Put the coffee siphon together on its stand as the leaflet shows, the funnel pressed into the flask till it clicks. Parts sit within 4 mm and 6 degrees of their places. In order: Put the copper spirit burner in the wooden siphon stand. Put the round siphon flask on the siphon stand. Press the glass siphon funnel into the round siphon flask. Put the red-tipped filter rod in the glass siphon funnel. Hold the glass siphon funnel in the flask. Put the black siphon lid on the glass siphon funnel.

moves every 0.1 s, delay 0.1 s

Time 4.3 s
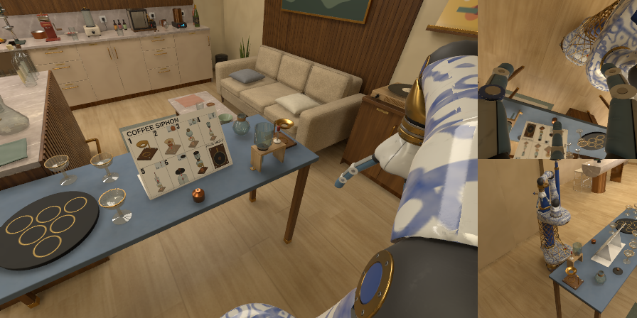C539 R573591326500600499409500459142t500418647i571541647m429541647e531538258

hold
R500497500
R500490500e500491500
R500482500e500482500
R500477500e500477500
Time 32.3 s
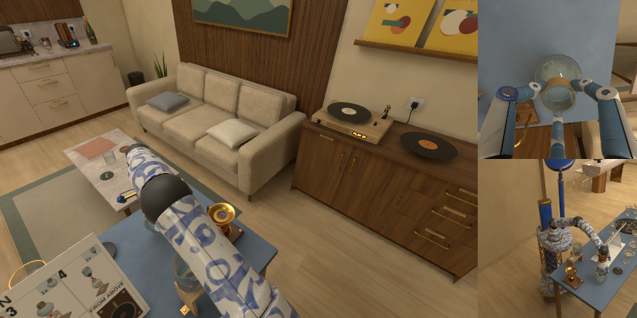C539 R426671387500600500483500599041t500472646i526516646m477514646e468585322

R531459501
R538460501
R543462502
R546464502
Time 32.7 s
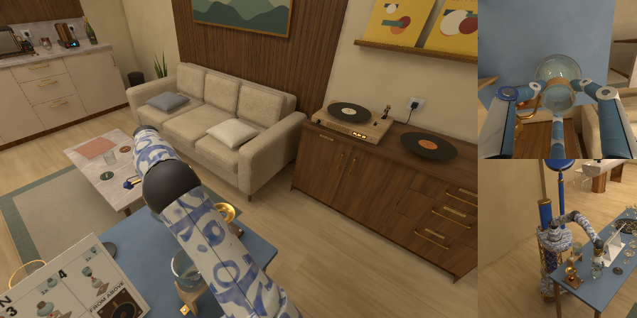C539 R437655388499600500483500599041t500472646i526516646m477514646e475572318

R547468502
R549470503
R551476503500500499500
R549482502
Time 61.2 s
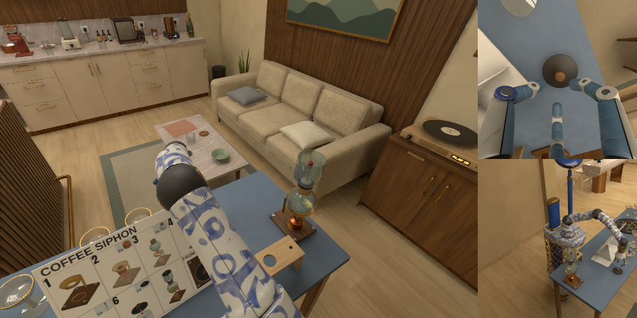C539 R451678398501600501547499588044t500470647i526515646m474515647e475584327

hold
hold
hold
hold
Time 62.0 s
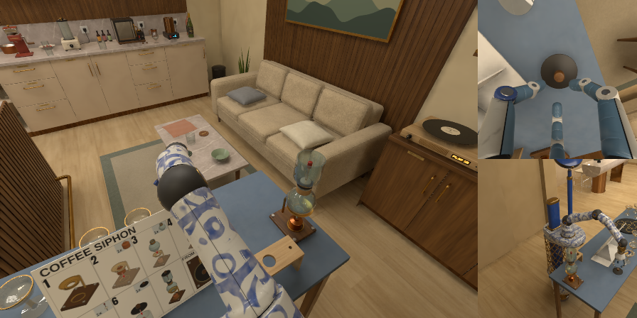C539 R451682399501600500546500589040t500472647i525514646m475514647e474586329

R499530503500499501500i496498500
R500526501t500504499i496498499m505497498
R500520500t500501500i499499500m501499500
R500511500
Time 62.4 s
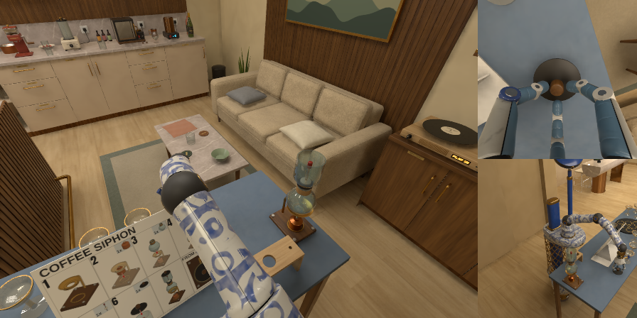C539 R451693400500600500545500589030t500477646i521512646m480511646e474593331

hold
Rt500499500
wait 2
Rt500505500i496498500m505497500
Rt500505500
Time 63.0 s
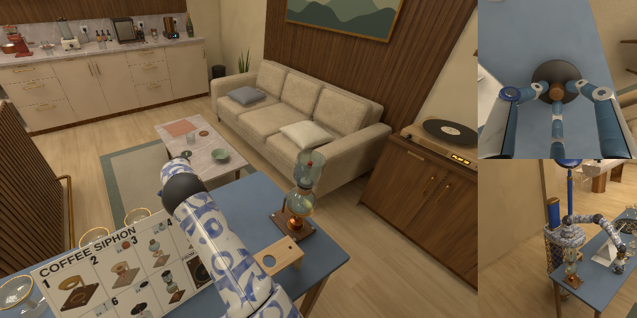C539 R451694400500600500545500589031t500476647i521512646m480511647e474593332

Rt500505500i496498500m505497500
Rt500505500i496498500m505497500
Rt500500499i501500500m505497500
Rt500499500i501500500m505497500
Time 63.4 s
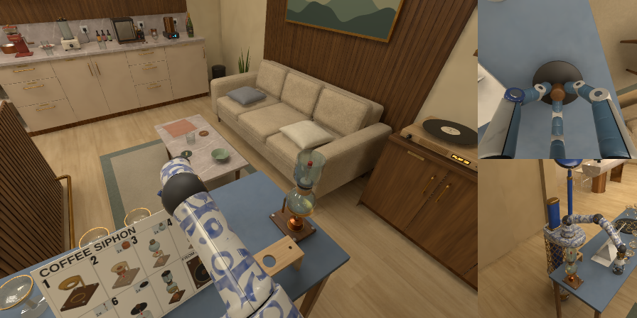C539 R451694400500600500545500589021t500481647i518511647m486508647e474593332

Rm505497500
Rt500503499i496498499m504498498
Rt500507497i491495496m508496495
Rt500510496i487493494m511494493
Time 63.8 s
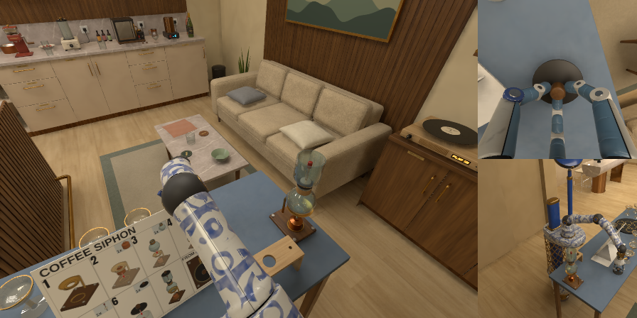C539 R451694400500600500545500589019t500480646i518510647m489506647e474593332

R500494500500501500500
R501484500500502500500
R507473499500505500500
R516465497500509499500
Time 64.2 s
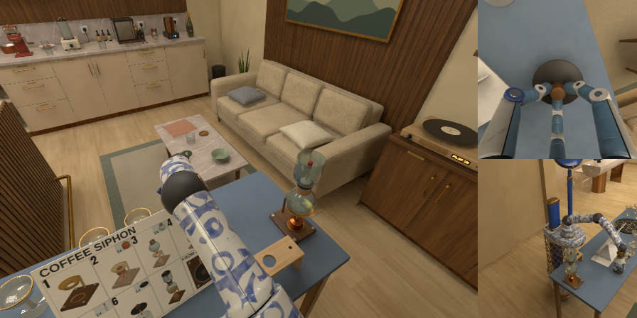C539 R452688400500600500548500587017t500481646i517511646m490506646e474589330

R525459496499512499500i489492494
R532457494499514500500t500510496i487491493m511494493
R537456494499515500500t500511495i485491492m513493492
R539456493499515499500t500512494i484490491m514492491
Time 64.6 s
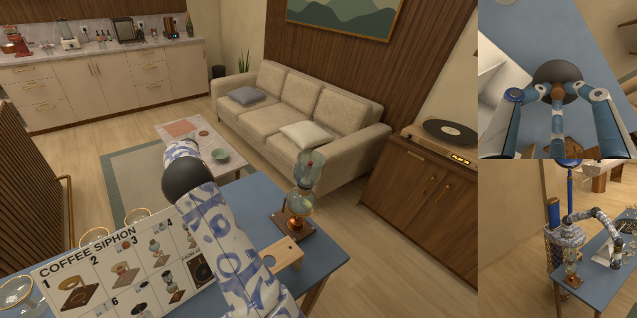C539 R462673398499600500563500578017t500481646i517510646m490506646e478579326

R539457494499514499500
R539458494499514499500
R540458493500515499500e514476484
R539458493499514499500
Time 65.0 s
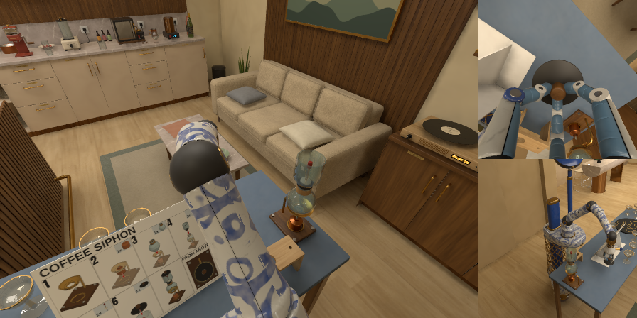C539 R480653395499600501579500561016t500482646i517510646m490505646e487563318

R539457493499514499500
R540457494499514499500
R540458493499514499500
R539457493499514499500
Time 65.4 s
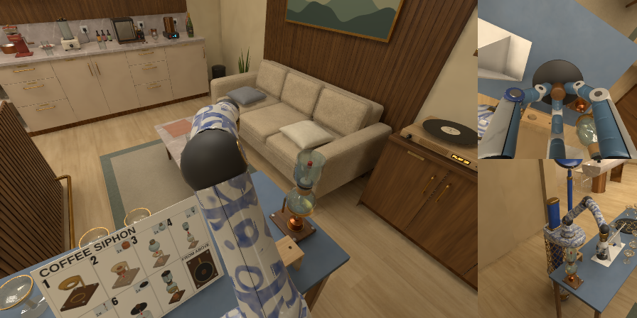C539 R497635392500600500590500543016t500482646i517510646m490505646e495554312

R540457493499514499500
R539457493499514500500
R540457493500514500500
R540458493500513499500
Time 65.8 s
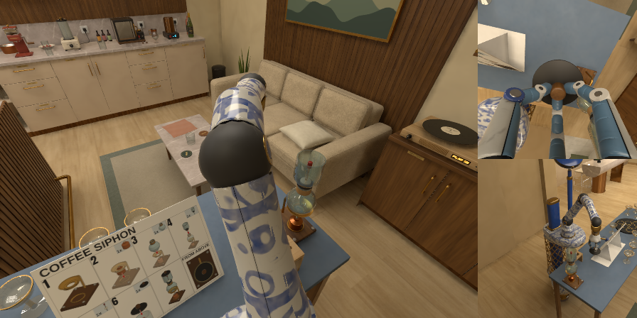C539 R513617389499600501597501524016t500482646i517510646m490505646e503549308

R541459493499513499500i484489491m514493492
R542462493499513499500
R544468493500513500500
R547476492500512500500
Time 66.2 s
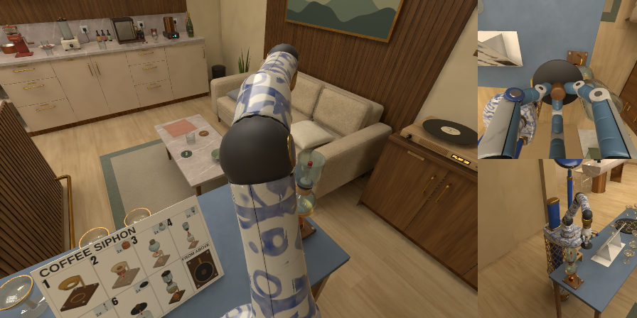C539 R531601386500600501600500505016t500482646i517510646m490506646e510547308

R546487493499511500500
R541497495499509500500t500510495i486490492m512495493
R533502497500507499500t500508497i489491494m509496496
R526503497500506499500
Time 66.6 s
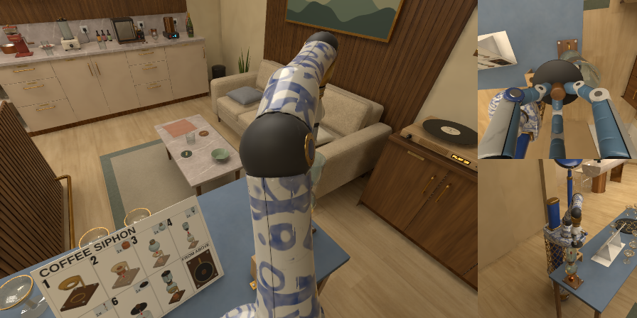C539 R548598384499600500600501491017t500482646i517510646m490506646e515548310

R517502498
R508501499m509496495
hold
hold
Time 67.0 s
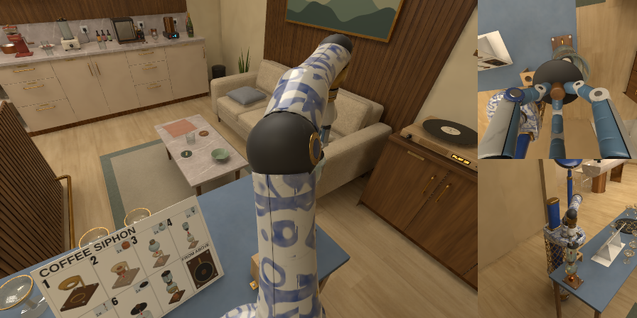C539 R553599383500600500599500488017t500481646i517510646m490506646e516548311

R500500500500501500500
hold
hold
hold
R507503505501500501500
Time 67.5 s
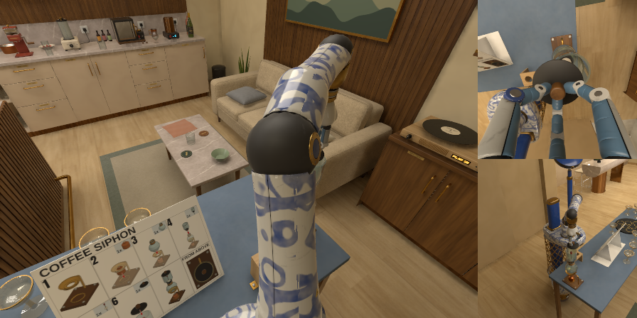C539 R553599383500600500599500487017t500481646i517510646m490506646e516548311

R514507510502500501500
R515510511502500501500e504507512
R510510507502500501500e502505508
R505510503e500502503
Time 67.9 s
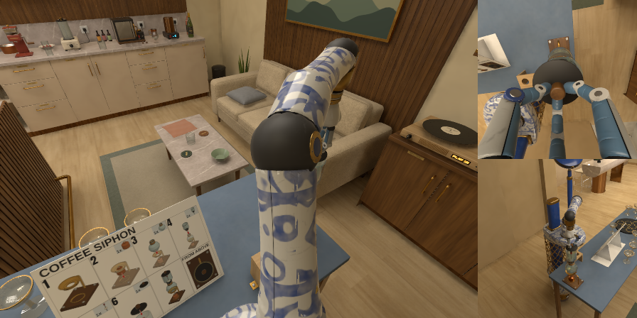C539 R557601386499600502599502487017t500481646i517510646m490506646e518550315

R502510500e499500500
R501510500e498500499
R500509500t500509496i488492494m508497496
hold
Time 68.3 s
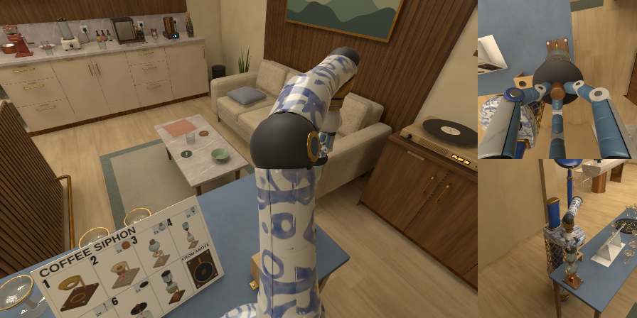C539 R559606387498600503599502488017t500481646i517510646m490506646e518551316

R500501500
Rt500510496i486491493m509495495
Rt500509496i488492494m508496496
R500501500t500507497i490494495m506497497
Rt500502499i497498499m502499499
R501501500500499501500t500499500i501500500m499500500
R501501500500498501500t500499500i501500500m499501500
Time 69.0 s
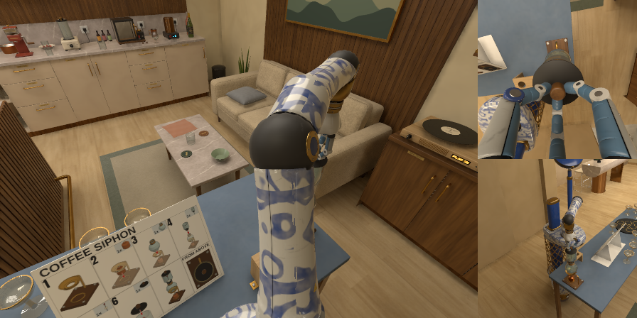C539 R559607387498600503599502488018t500481646i518510646m490506646e517551316

Rt500498500i501501500m498501500
R500501500500499500500t500498500i502501500m498502500
R500498500t500494500i505503500m494504500
R500488500t500489500i510505500m483510500
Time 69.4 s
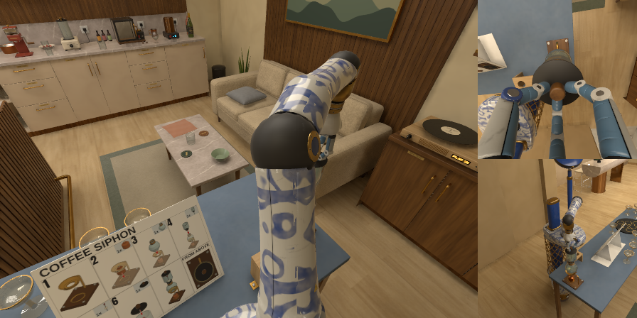C539 R559607387497600503599503490023t500478646i520511646m488507646e518551316

R499478499500501500500t500485500i513508500m480511500
R495473492500502500500t500483500i516509500m481511500
R490473484t500486500i513508500m486508500
R484476475500501500500t500493500i507504500
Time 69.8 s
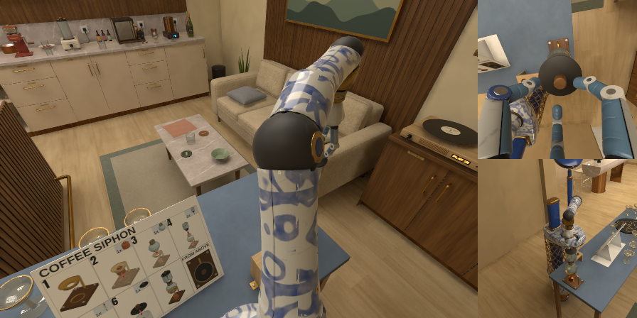C539 R557597384497600503599503488067t500458647i537521647m466520646e518548312

R481482470
R482485470
R485488474
R488491480
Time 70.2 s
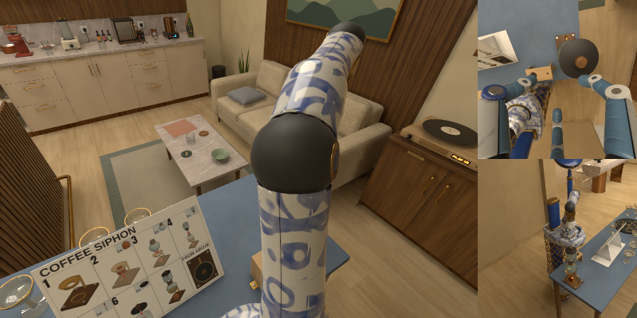C539 R550590372497600504599503488073t500455647i539523647m462522646e518541297

R491493485
R494496491
hold
hold
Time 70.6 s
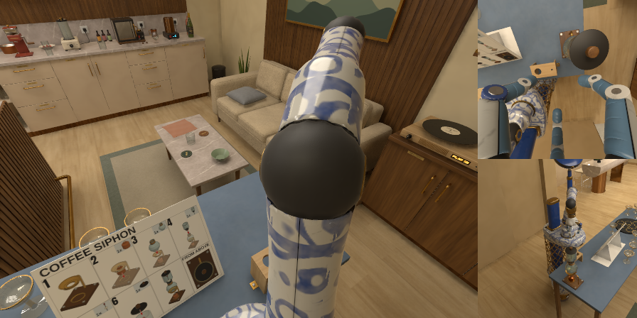C539 R547588368497600503599503488073t500455647i539523647m462522646e519540291

hold
hold
R500500500500500499500
hold
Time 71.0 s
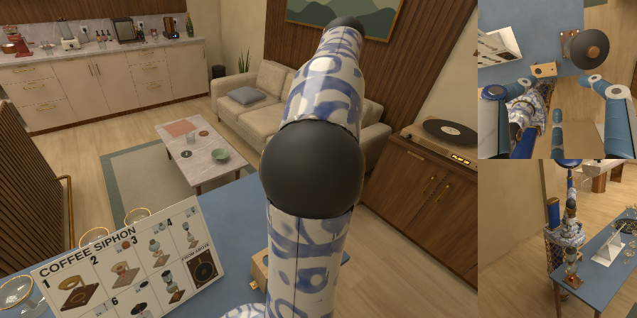C539 R547589368497600503599503487073t500455647i539523647m462522646e519540291

hold
hold
hold
hold
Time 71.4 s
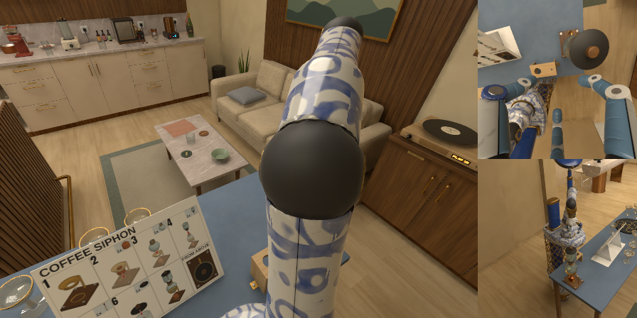C539 R547589368498600503599502487073t500455647i539523647m462522646e519540291

hold
hold
hold
hold
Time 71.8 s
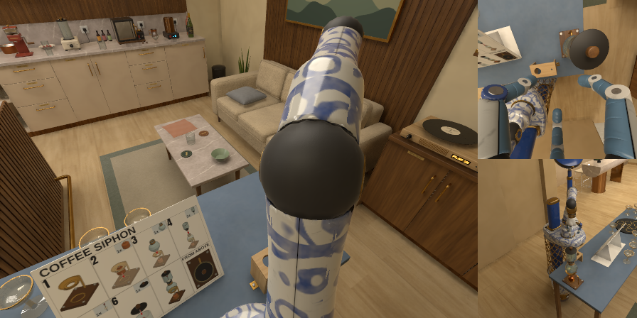C539 R547589368498600503599502487073t500455647i539523647m462522646e519540291

done
